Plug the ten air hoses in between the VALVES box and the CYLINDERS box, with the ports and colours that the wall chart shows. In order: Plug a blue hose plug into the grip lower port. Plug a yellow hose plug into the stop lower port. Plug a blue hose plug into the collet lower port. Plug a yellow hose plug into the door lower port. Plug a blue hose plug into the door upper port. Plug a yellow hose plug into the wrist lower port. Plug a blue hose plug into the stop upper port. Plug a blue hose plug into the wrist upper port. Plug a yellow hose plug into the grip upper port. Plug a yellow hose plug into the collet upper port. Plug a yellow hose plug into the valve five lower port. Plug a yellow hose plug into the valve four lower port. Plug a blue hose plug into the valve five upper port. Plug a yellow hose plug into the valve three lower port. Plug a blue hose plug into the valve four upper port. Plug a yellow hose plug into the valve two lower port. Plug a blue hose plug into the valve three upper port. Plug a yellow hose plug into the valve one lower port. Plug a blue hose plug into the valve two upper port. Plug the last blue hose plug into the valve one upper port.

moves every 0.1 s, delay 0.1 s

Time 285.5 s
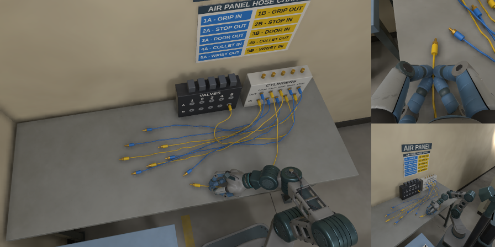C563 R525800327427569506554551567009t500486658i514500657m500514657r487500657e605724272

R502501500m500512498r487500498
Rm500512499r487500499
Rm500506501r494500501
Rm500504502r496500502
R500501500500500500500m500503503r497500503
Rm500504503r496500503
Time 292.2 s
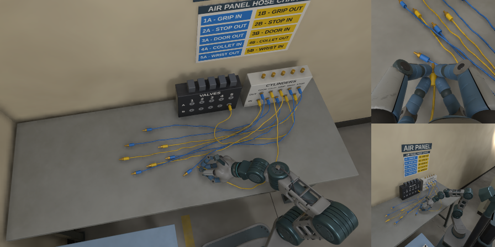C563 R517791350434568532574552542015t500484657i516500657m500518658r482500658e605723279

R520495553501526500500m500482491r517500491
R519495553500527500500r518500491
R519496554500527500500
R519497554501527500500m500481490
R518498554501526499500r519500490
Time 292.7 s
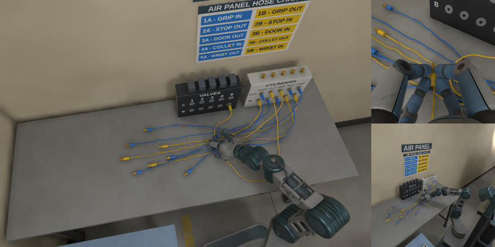C563 R529788379456568558585552503015t500484657i516500657m500518658r482500658e597723286

R517499555501525499500
R514500552501522500500m500480490e473503532
R511500546501518500500m500480489
R508500536501514500500r520500489
R502501526501510500500m500479489
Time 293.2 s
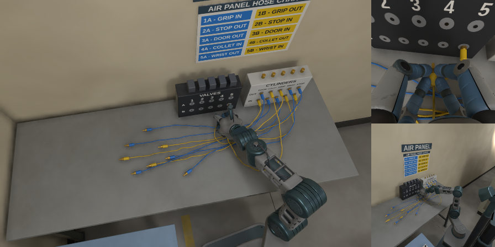C563 R538788406481568570580552471015t500484657i516500657m500518658r482500658e584724301

R499501515501506499500r521500489
R499500506
Rm500478488
R500500500r521500488
Rr522500488
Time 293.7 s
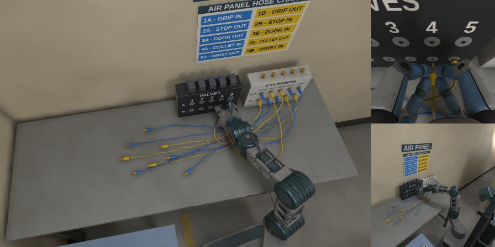C563 R538788411487568572578552465015t500484657i516500657m500518658r482500658e581725304

hold
Rm500477488
R500501500m500477487
R499502502500499500500r523500487
R499502503500498500500m500477487
R499501504m500476487
R500500504r524500487
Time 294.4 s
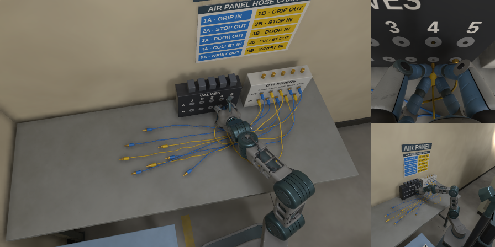C563 R538789412486568572579552466014t500484657i516500657m500517658r482500658e580725305

R499500504m500476486
R499499505r524500486
R498499506m500475486
R499500505r525500486
Rm500475485
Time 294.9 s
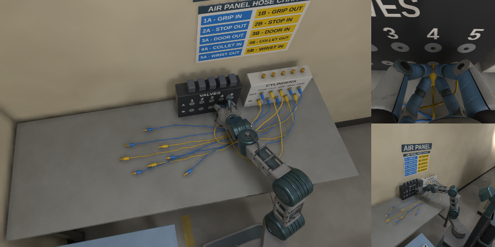C563 R537789415486568572579552466014t500484657i516500657m500517658r483500658e579726307

R500499502
Rr525500485
Rm500474485
Rr526500485
R499500504m500474484
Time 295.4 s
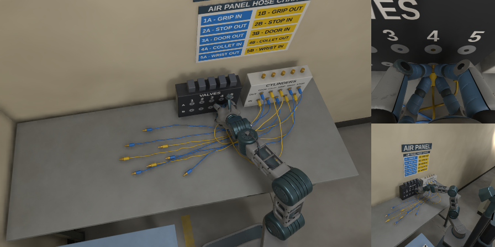C563 R537788415486568572579552466014t500484657i516500657m500517658r483500658e579726307

R499500506
R499500506r526500484
R499500505501500501500m500473484r527500484
R499500505
R499500506
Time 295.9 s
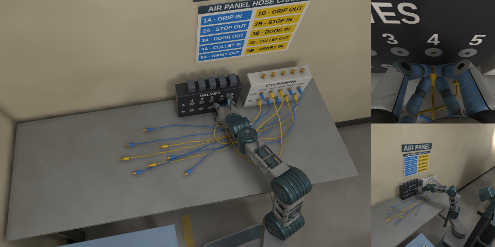C563 R537788416485568572579552466014t500484657i516500657m500517658r483500658e579726308

R499500506
R499501506m500473483
R499501506502500500500m500472483r528500483
R499501507
hold
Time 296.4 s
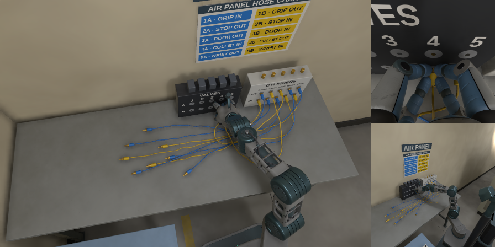C563 R537789417486568572579552467014t500484657i516500657m500517658r483500658e578726309

R499500506502500501500
Rm500472483
R499500507r529500483
hold
Ri502500501m500471482r529500482
Rt500498501
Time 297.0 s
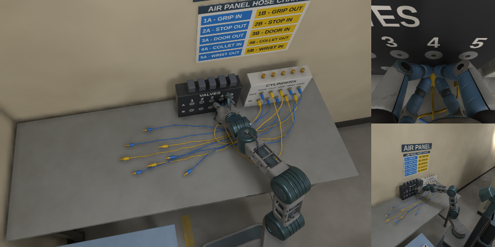C563 R537788417485567572579552467012t500485657i514500657m500517658r483500658e578726309

Ri503500502
hold
Rt500497502r530500482
R500501505504500501500t500493502i508500502m500475483r526500483
R500501503509500502500t500492502i509500502
R500501501514501503500t500482501i519500501m500484485r517500484
R500500500516501504500t500481501i520500501m500485486r515500485
R500500500513500503500t500481501i520500501m500487487r513500486
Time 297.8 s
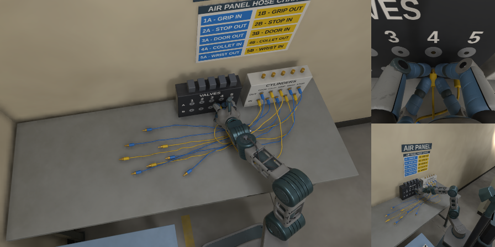C563 R537789417484554583576560476020t500478655i521500655m500517654r484500654e580726306

R500499501507500501500t500484503i518500503m500490490r510500490
R500499502t500487503i515500504m500492493r508500493
Rt500495502i505500502m500500501r499500501
Rt500501500i496500500m500500502r498500503
Rt500506499i490500498m500498502r500500503
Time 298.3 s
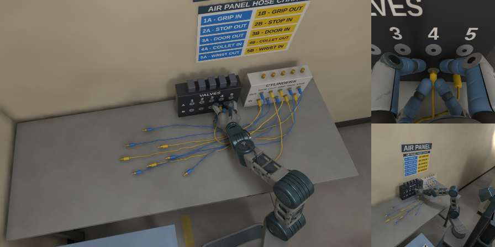C563 R537788416483548586576562480027t500471656i528500655m500516652r484500651e580725305

hold
Ri494500498r502500500
Rt500502500i496500499m500497500r503500500
Rt500496503i507500504m500514505r487500505
Rt500496503i508500504m500516505r485500505
Rm500518505r483500505
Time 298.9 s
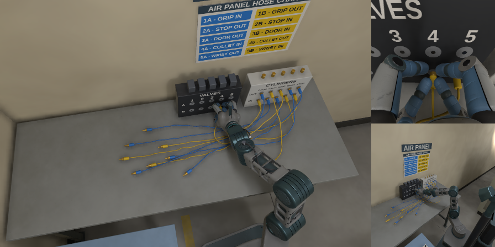C563 R537788417483549586576562480024t500476655i522500655m500519655r481500655e580725305

Rt500496502i505500502m500510502r491500502
Rt500495502i505500502m500505501r499500500
Ri506500502r503500499
Rt500494502i507500502m500500501r504500499
Rt500494503i507500503
Rt500493503i508500503m500499500
R500499502m500498499
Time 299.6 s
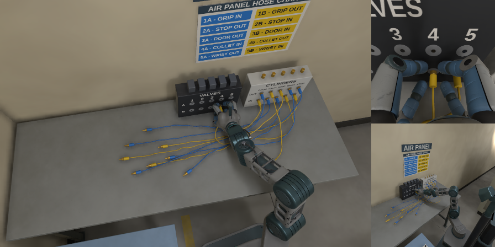C563 R537788416483549586576562480037t500475657i525500656m500531659r472500657e580725305

R501495499i508500503m500498499
R501490494t500493502m500498499
R503479485496500500500m500498500
R503473477491498499500t500501500i500500499
R499474472492490498500t500504499i496500499m500499500
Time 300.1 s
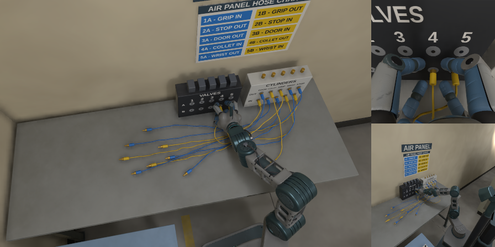C563 R538782412483552584576561478042t500468659i532500659m500528658r472500657e584723299

R493482469496481498500i496500498
R487489465498475499500t500503499i497500499
R482493463498471499500i498500499
R480497464497470499500
R480499466497469499500t500502499m500498499
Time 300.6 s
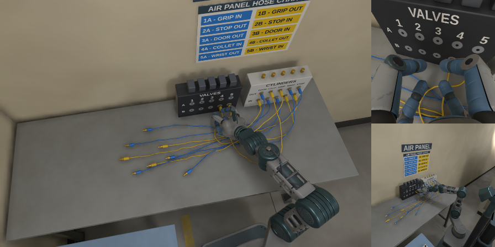C563 R531775394455558568582557505037t500472658i528500658m500528658r472500657e597723289

R480500467498469499500t500506498i493500498m500492497r507500498
R481502468498469498500t500501500i499500500m500499500r501500500
R480503469498469498500t500506497i490500496m500491496r510500496
R480503470499469499500t500499501i501500501m500502501r499500501
R480504470499470499500t500499501
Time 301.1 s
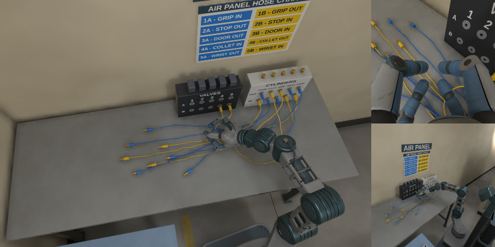C563 R519776376429562533570555546026t500477656i522500656m500522656r478500656e599724296

R480505470499470498500
R478507470499469498500
R477508470499469498500
R476510469500469498500
R476512468500470498500
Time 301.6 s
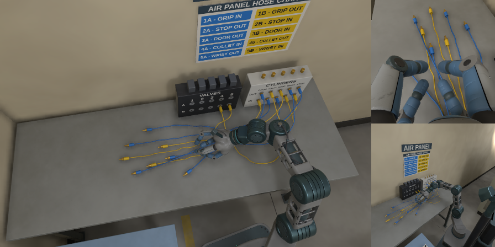C563 R508779359425565492538553576031t500475658i525500657m500525657r475500657e590729313

R478514470500473498500
R480515474500476498500
R486515482500482499500
R492515491500488499500e485514518
R497509496500493500500
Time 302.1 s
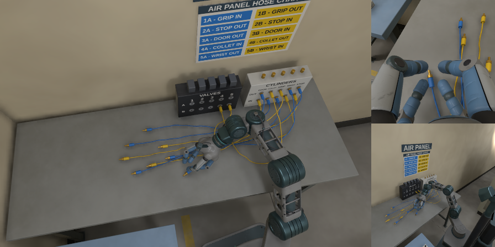C563 R499787346436568464506552585031t500475658i525500657m500525657r475500657e578736326

hold
hold
hold
hold
R500509500500500499500
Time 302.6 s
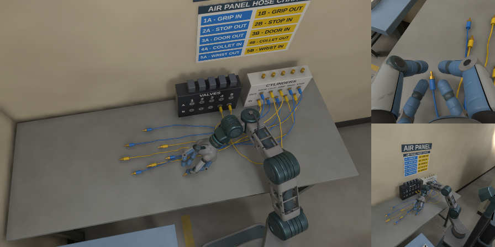C563 R498788345438568461502552586031t500475658i525500657m500525657r475500657e578737327

R500518500
R500522500
R500520500
R500516500500500500500
R500511500t500506500i495500500m500496500r505500500
